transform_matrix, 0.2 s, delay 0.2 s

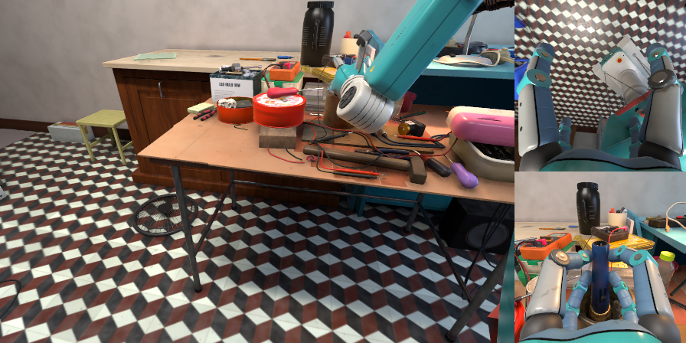R 476 -652 137, 63 -77 10, -50 -50 -70, 28, tips 0 -19 123, 20 0 123, 0 22 122, -22 0 122. L 413 -67 421, 0 0 -100, 0 -100 0, 126, tips 0 73 123, 73 0 123, 0 -73 123, -73 0 123. Camera 148 -61 252, 63 -58 -52, -68 -73 0
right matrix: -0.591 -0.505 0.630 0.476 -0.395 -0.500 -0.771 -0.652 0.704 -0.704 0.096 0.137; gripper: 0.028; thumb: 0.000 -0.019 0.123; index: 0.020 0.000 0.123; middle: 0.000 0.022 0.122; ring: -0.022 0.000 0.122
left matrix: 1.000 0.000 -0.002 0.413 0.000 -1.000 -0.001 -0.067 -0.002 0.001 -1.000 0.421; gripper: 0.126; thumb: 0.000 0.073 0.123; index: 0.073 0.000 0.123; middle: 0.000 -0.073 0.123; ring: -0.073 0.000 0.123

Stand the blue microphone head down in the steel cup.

right matrix: -0.591 -0.504 0.629 0.469 -0.394 -0.500 -0.771 -0.645 0.703 -0.704 0.097 0.146; gripper: 0.052; thumb: 0.000 -0.035 0.123; index: 0.035 0.000 0.122; middle: 0.000 0.036 0.122; ring: -0.036 0.000 0.122
left matrix: 1.000 0.000 -0.001 0.413 0.000 -1.000 -0.001 -0.067 -0.001 0.001 -1.000 0.421
